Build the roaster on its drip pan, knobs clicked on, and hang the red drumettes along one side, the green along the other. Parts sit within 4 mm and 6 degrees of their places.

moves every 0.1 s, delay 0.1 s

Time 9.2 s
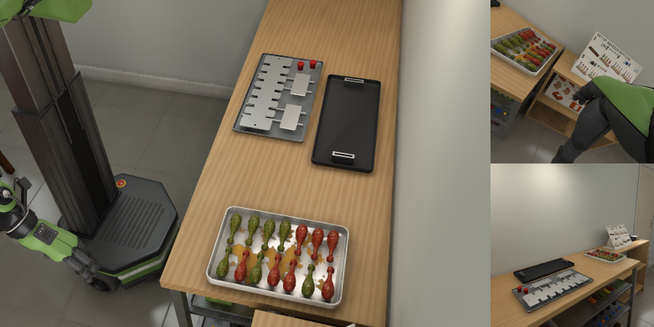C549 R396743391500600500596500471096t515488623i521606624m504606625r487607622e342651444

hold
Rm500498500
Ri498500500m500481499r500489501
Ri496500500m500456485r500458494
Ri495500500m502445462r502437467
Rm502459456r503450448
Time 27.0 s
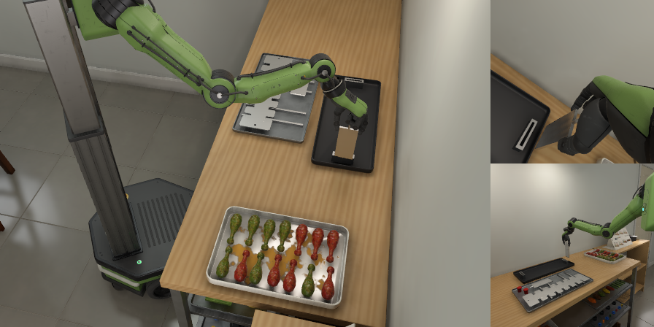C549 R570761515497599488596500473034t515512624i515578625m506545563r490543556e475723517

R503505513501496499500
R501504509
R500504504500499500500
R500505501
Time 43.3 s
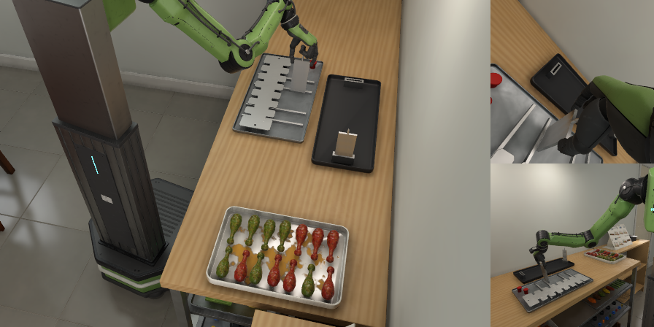C549 R542769609491596474597503477035t515512624i515578625m506544564r490542556e485730563

R496481488495501499500
R498487494
hold
hold
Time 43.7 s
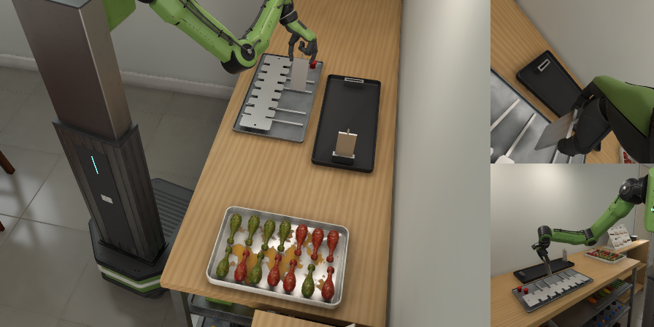C549 R541763604492595469597500476035t515512624i515578625m506544564r490542556e487728560

hold
hold
R509496503501500499500t502512499i501489499m500501499r500501500
R519493506502501498500t502518498i501483497
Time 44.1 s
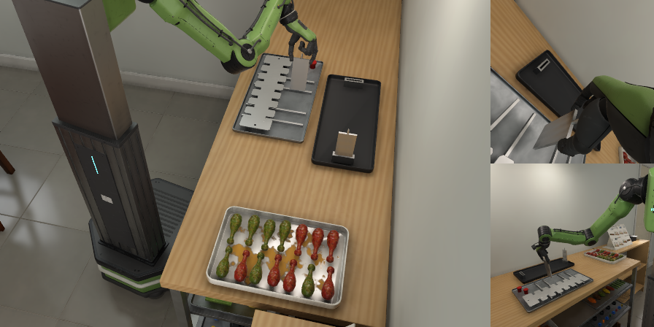C549 R542763604492595469597500476035t515512624i515578625m506545563r490542556e487727560

R531488509503501498500t502519498i502482497
R541484511504501498500t501519498i502482497
R549479511506501497500
R552476510507501496500
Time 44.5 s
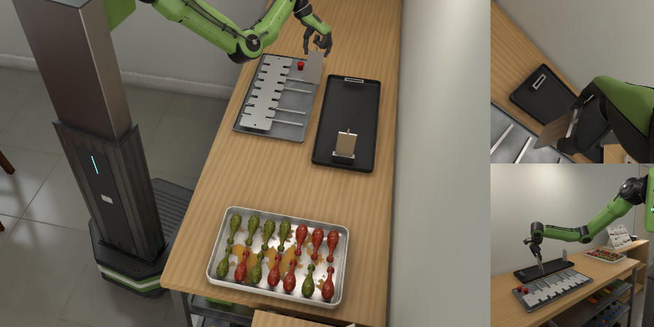C549 R559756609494597475597499474034t516512624i515578625m506545563r490543556e493721568

R553473506507501496500
R552471502508501497500
R548472500508501497500
R543474497508501497500
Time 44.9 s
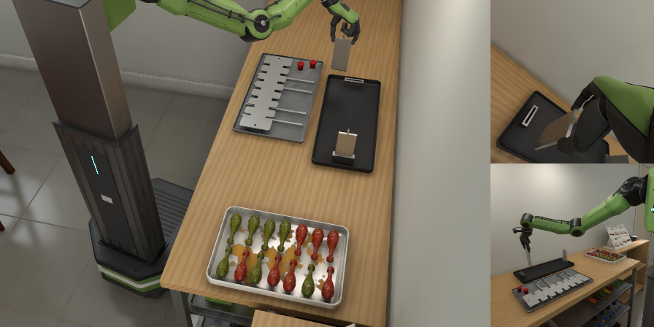C549 R578747611497599485596499472034t516512624i515578625m506545563r490543556e499712576

R533478496507500498500
R523484496505500498500
R511491497
R503496499501500499500
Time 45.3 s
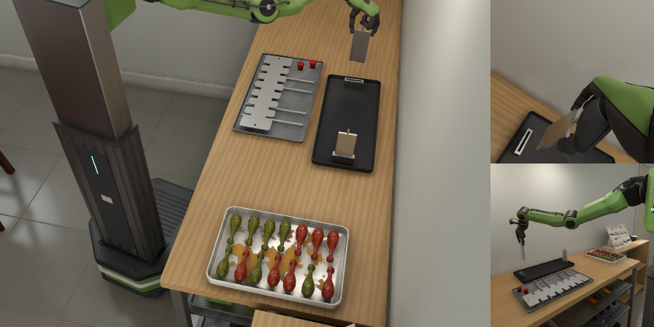C549 R591739610499600494596499472034t516512624i515578625m506545563r490543556e504700582

hold
hold
R500500500
hold
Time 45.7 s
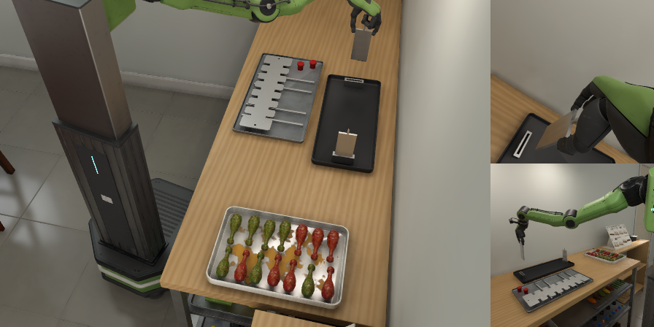C549 R592738610499600494596499472034t516512624i515578625m506545563r490543556e504699582

R499502500
R499507500e500508500
R499516500t500518498i502481497e500517500
R500523500e500522500
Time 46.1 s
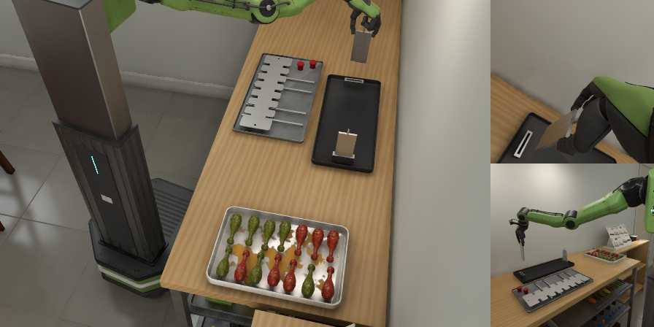C549 R592741610500600494596499472034t516512624i515578625m506545563r490543556e504700582

R500525500e500523500
R500524500e500522500
R499521500e500521500
R499519500e500520500
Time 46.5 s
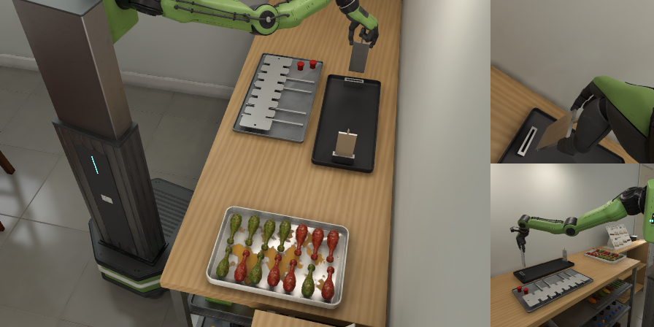C549 R592753610499600494596499472035t515512625i516577625m506545563r490543556e504712582

R499518500e500520500
R500514500e501519500
R500507500e501512500
hold
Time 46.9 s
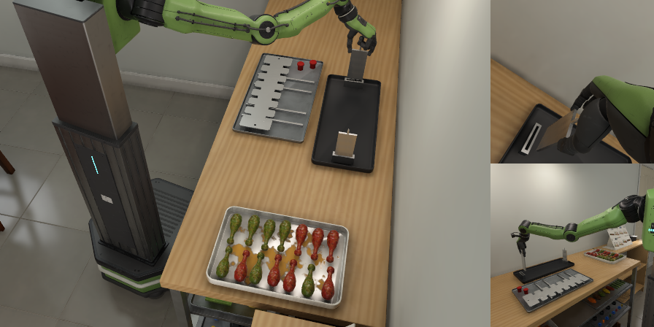C549 R592759610499600494596499472035t515512625i516577625m506545563r490543556e504720582

R499498500
hold
hold
R500501502
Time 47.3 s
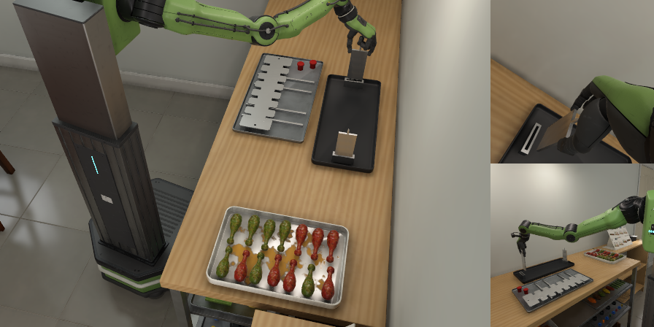C549 R592759610500600494596499472035t515512625i516577625m506545563r490543556e504720582

R500503504501499500500
R501504505501498500500
R501504506500497500500
R501504507501497499500
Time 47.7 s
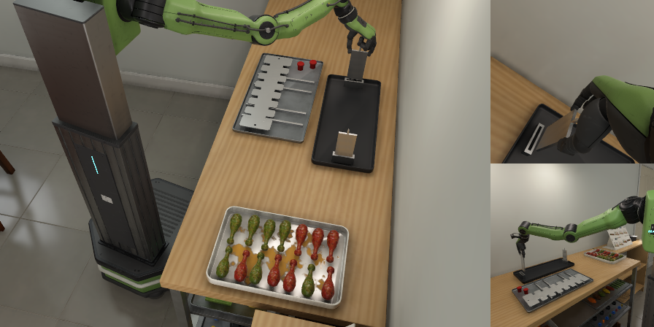C549 R592761611499600495596499474035t515512625i516577625m506545563r490543556e504720583

R501505507501497499500
R501505506501497500500
R500503504
R500504502
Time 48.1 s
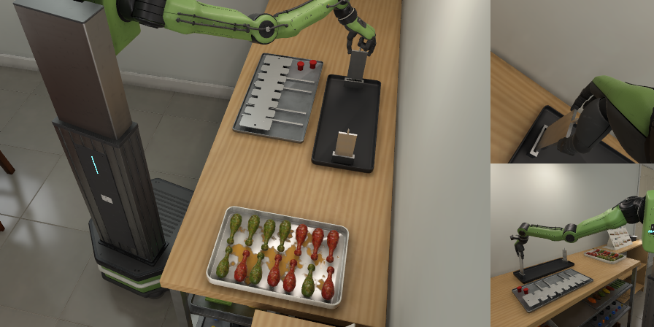C549 R593763614500600496597499478035t515512625i516577625m506545563r490543556e504719584

R500505501t502519497
R500506500
R499506500
R499504500
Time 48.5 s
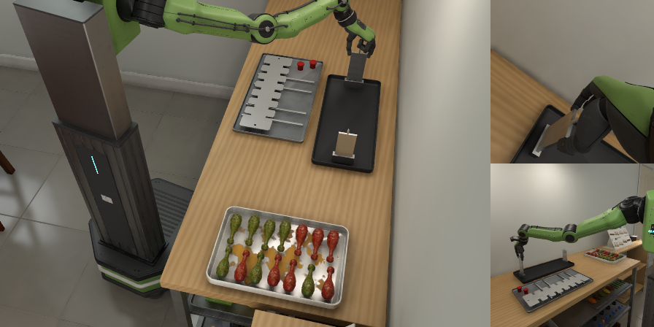C549 R593765614500600496598499478034t516512624i516577626m506545563r490543556e503720585

hold
hold
R500503500
R500507501
